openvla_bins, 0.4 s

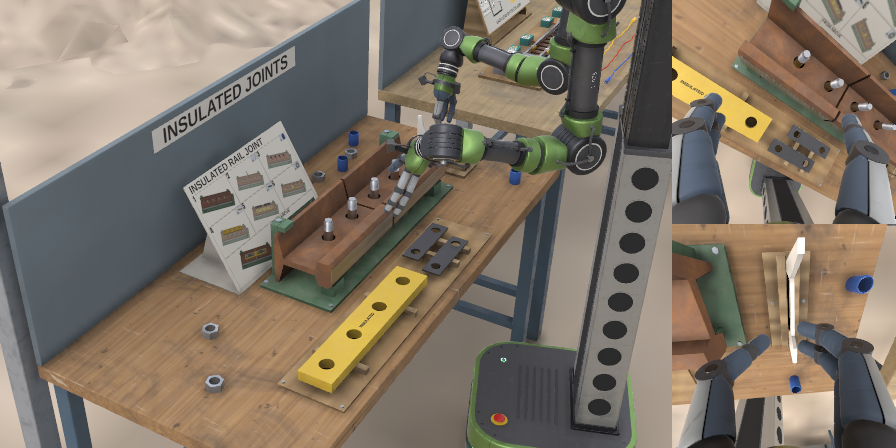R 317 -308 2827, 1 80 59, 47 -53 71, 30, tips 0 -24 145, 12 23 147, -12 23 147. L 135 -85 2243, -47 62 63, 5 -69 72, 126, tips 0 75 145, 12 -74 147, -12 -74 147. Base. Camera 1415, 0 -84 -54

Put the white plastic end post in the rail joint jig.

135 140 143 129 134 127 61 128 128 128 128 128 128 128 128 128 128 128 128 128 128 128 255 128 128 128 128 128 128 128 128 128 128 128 128
